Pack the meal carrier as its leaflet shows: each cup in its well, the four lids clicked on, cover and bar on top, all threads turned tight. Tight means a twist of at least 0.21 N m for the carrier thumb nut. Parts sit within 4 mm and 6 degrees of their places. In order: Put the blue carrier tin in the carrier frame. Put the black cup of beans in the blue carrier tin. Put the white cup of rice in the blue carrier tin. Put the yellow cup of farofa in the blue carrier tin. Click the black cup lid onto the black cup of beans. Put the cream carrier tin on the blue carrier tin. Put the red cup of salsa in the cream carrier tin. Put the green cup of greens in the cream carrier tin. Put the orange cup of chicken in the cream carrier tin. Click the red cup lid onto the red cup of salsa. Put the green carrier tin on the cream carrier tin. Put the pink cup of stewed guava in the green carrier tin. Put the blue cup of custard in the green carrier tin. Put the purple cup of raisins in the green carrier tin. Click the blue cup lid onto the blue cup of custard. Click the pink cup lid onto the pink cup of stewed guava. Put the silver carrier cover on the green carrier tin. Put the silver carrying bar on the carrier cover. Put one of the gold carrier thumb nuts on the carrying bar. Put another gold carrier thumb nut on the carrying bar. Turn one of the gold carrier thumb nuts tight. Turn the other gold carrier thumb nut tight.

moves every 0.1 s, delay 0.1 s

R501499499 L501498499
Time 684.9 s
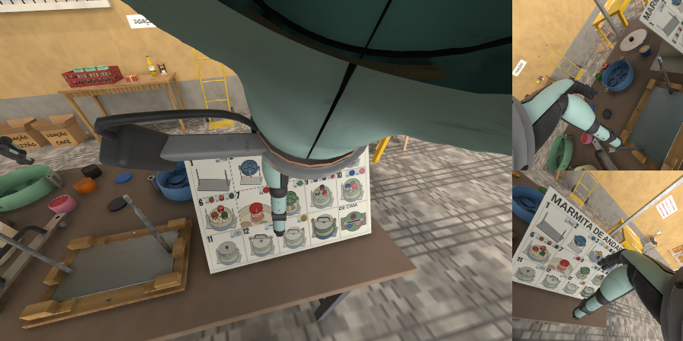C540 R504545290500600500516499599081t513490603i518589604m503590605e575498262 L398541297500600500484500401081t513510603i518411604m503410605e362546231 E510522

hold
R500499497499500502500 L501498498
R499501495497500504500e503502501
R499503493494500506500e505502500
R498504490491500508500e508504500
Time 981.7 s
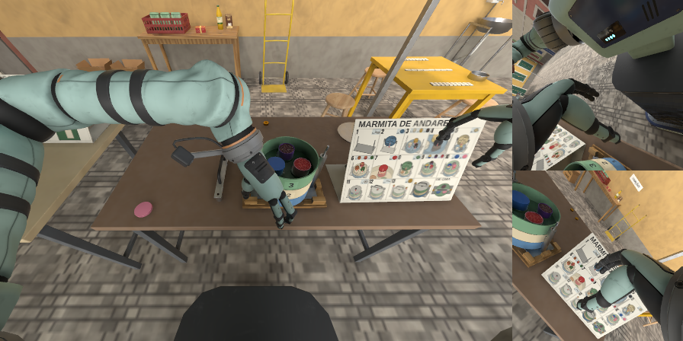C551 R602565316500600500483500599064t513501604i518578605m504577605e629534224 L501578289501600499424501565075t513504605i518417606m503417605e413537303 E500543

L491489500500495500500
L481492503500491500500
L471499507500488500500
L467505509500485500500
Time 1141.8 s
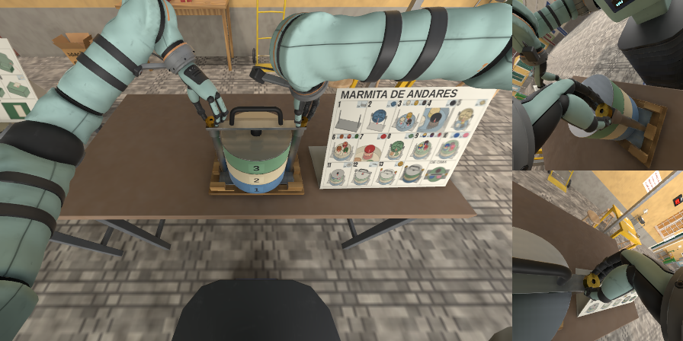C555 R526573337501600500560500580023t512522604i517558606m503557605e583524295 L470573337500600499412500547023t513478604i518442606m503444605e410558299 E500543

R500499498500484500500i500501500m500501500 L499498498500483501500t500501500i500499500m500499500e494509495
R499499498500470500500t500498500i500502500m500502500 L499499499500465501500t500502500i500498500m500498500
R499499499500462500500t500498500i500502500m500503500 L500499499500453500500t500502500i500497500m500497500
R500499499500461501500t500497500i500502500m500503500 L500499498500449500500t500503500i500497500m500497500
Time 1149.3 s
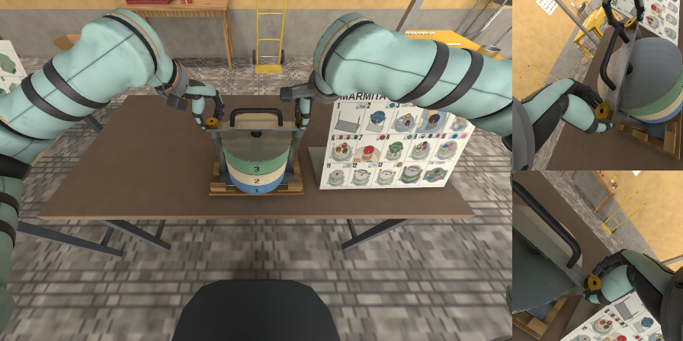C555 R525573338500600500496500600033t512517604i517562605m503562605e597542293 L470574337500600499446499416034t513484605i518436605m503438605e394555290 E500543

R501499499500483500500 L501498499500464500500
R501499499500483500500 L501498499500464500500
R500499499500482500500e506516497 L500498499500464500500
R500499499500482500500 L501498498500463500500
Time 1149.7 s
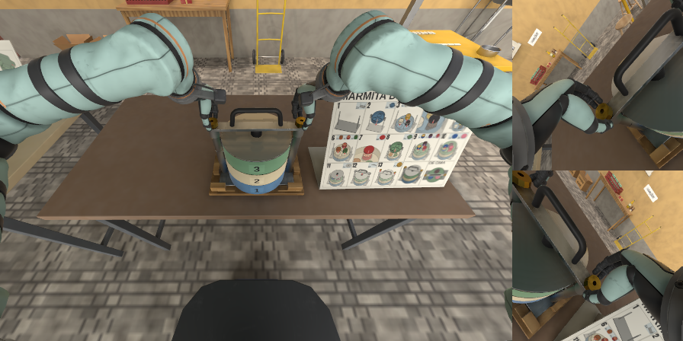C555 R525573338500600500470500596033t512517604i517562605m503562605e601547290 L470574338500600499499499400034t513484605i518437605m503438605e399543293 E500543

R500499499500483501500 L501498498500461501500
R500498499500487501500 L500497499501469501500
R500498498500494500500 L500497499501485500500
hold
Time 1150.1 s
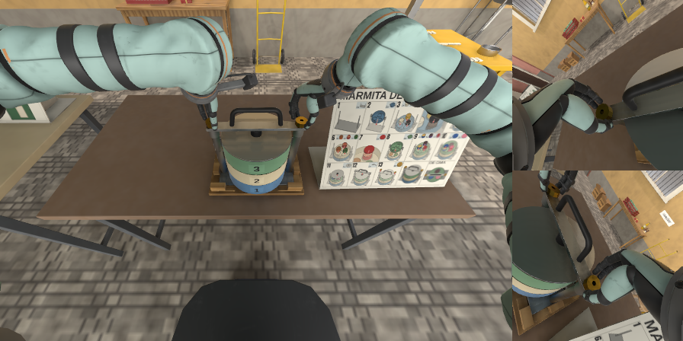C555 R525573338499600500448500585033t512517604i517562605m503562605e603551289 L470574337500600500550500413034t513484605i518437605m503438605e410529296 E500543

hold
hold
R500499499t500505500i500495500m501495500 Lt500494500i500506500m500506500
R500500500t500511500i500489500m501489500 Lt500489500i500511500m500511500
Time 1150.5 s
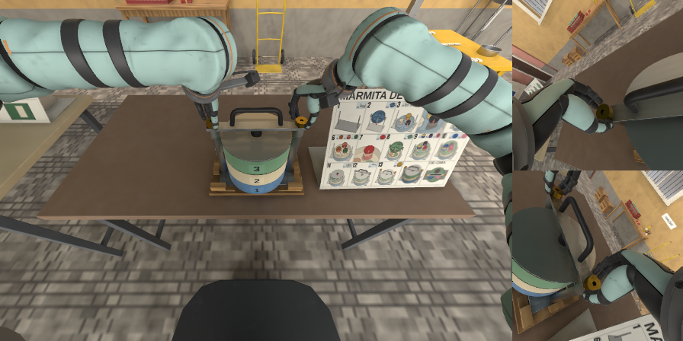C555 R525573338500600500447500585033t512517604i517562605m503562605e603552289 L470573338500600500553500415034t513484605i518437605m503438605e411528296 E500543

Rt501506500i500496500m500498500 Lt501492498i500505499m500502499
Rt502515496i500493498m500498499 Lt502484495i500508497m501502498
Rt503525491i500487495m500496497 Lt503475490i499514494m501504497
Rt503527489i500485494m500493497 Lt503473490i499516495m500506498
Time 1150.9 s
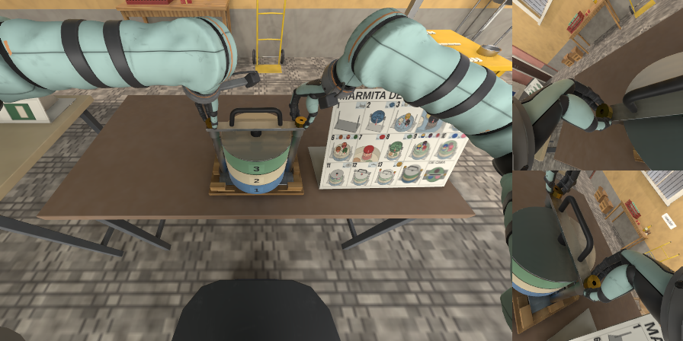C555 R525573338500600500447500585024t513520605i517557605m503558605e603552289 L470573338500600500553500415023t512479604i518443605m503443604e411528296 E500543

Rt503529489i499482494m500490497 Lt503473490i499518494m500508498
Rt503528489 Lt504473490
hold
Ri499484494
R500499500500501500500 L499498499500501500500
R500499500500504500500 L499498499500503500500e496508501
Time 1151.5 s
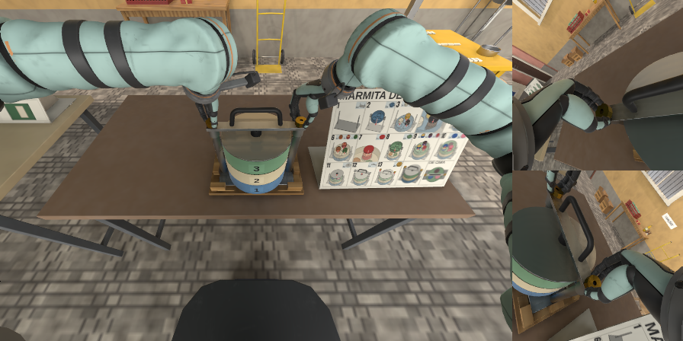C555 R525574338500600500447500585021t512522604i518555605m503556605e603552290 L470574338500600500553500415021t512478604i517444605m503445604e411528297 E500543

R500499500500514499500 L499499500500513500500e488518500
R500499500500524499500 L499499500500524500500
R500499500501529499500 L499498500500528500500
R500499500501530500500 L500499500500529500500
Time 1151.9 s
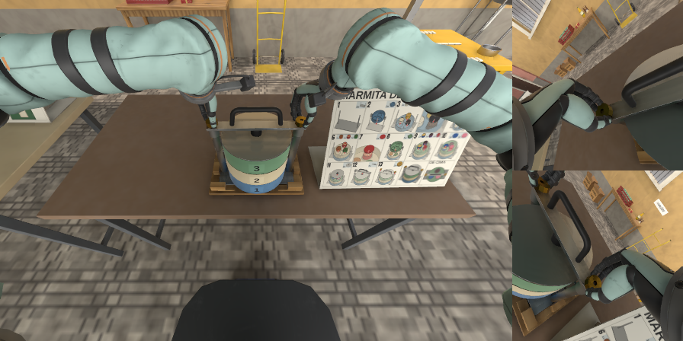C555 R525573338500600499464501593021t509522604i519555605m503557605e601548291 L470573337500600500535500406020t515478604i517444605m503446604e406534296 E500543

R500498500500530500500t510528489 L501499500500530500500t497473489m501504498e482531494
R501498500500530500500 L501498499500530499500
R502498500500529499500t516528489m501490496 L502498499500530499500t492474489i501520493
R502498499500527499500 L502498499500528500500
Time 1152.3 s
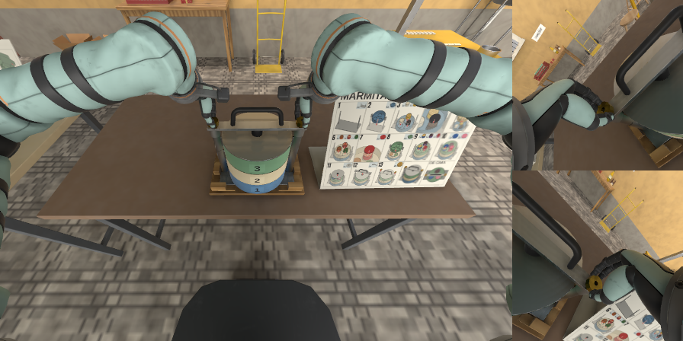C555 R525574338500600500509500600019t503523603i519553604m503557605e596539293 L470573338500600500492500400018t521476604i516442605m503447604e398545293 E500543

R501497499501517500500t519528489 L503498498500517500500t490475489
R501498498501507500500 L503498498t489475489
R502498498t521529489
Rt522529489m499489496 Lt487475489
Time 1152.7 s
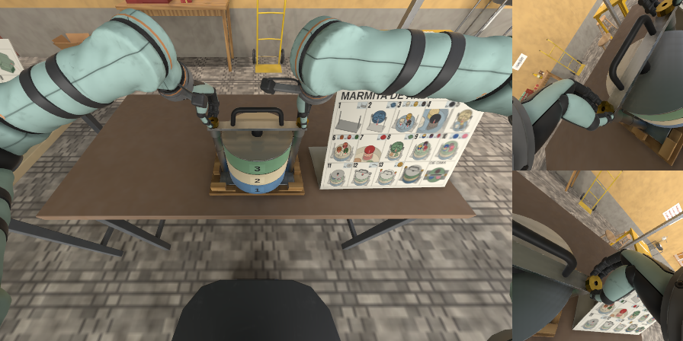C555 R526574338500600500534500594019t502524603i519553604m504557605e591532295 L470573338500600500467500405018t521476604i516442605m503448604e395550291 E500543

hold
Rt523529487 Lt486475489
R502498499
R503498498
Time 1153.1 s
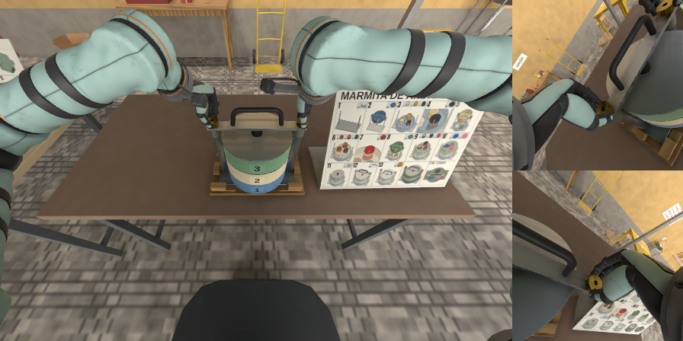C555 R526574338500600500533500594019t503524603i519554604m503557605e591532295 L470573338500600500468500405019t519476604i516442605m503447604e395550291 E500543

Lt487475489
Rt520529487i497483493m501490496
hold
hold
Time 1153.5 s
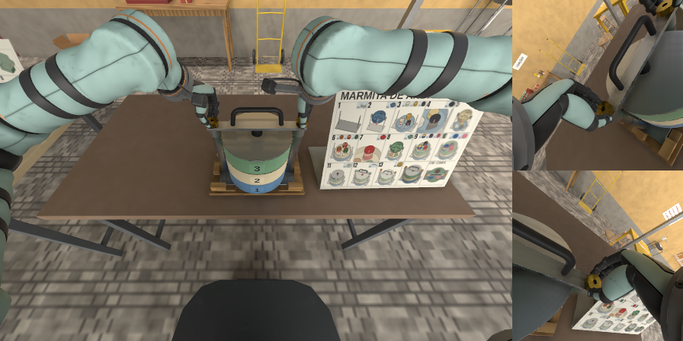C555 R526574338500600500533500594020t506524603i519555605m503557605e591532294 L470573338500600500468500405019t517476604i516442605m503447604e395550291 E500543

L501498499500500500500
hold
hold
hold
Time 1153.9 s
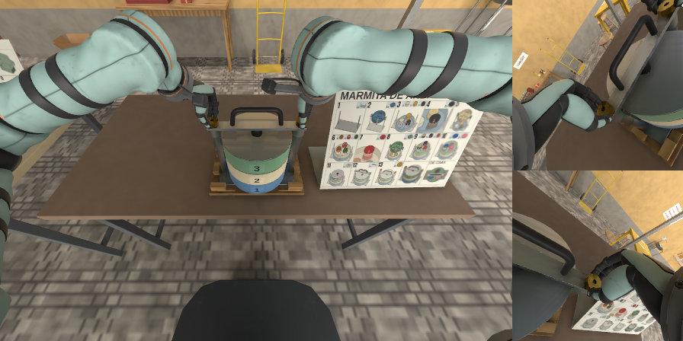C555 R526574338500600500533500594020t508524604i518556605m503557605e591532295 L470573338500600500469500405020t516477604i516442605m503447604e395550291 E500543

L500498499500500500500
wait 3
Rt513524492i499484495m500492497 Lt492479492i501518494
Rt507509498i499494499m500497499 Lt496492498i501507499m500501500
Rt500499500i500501500m500501500 Lt500501500i500499500m500499500
Lm500498500
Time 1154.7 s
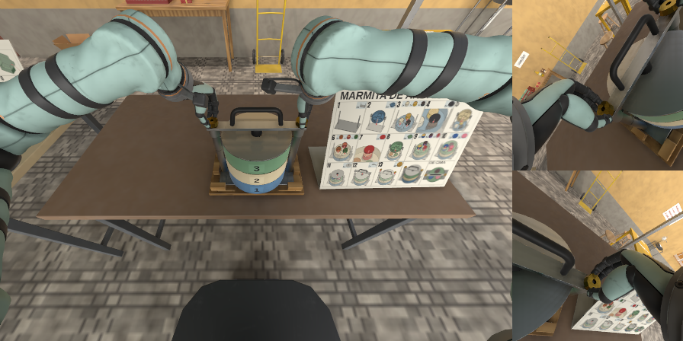C555 R526574338500600500533500594021t507523604i519556605m503556605e591532295 L469573338500600500470500405020t516477604i517441605m504447604e395550291 E500543

Rt501498500i499502500m500502500 Lt499501500i500498500m500497500
Rt502498500i499502500m500502500 Lt498502500i500498500m500497500
Rt502494500i500505500m500505500 Lt498505500i500495500m500494501
Rt504493500i500507500 L501499499t497506500m500494501
